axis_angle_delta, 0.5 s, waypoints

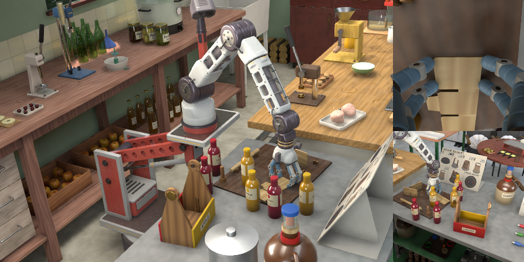R 804 -213 25, -2 -3 -100, 95 -30 -1, 60, tips 18 -39 147, 18 37 146, -18 36 146, -18 -37 146. Base. Camera 1475 -1805 1110, -50 75 -44, 85 52 -8

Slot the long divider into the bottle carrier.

position: 4.5 1.6 -0.2; rotation: 0.00 0.00 -1.00 15.4; gripper: 6.0; thumb: 0.0 0.1 0.0; index: 0.0 0.1 0.0; middle: 0.0 0.0 0.1; ring: 0.0 0.2 0.0
base: 0.0 0.0 0.0
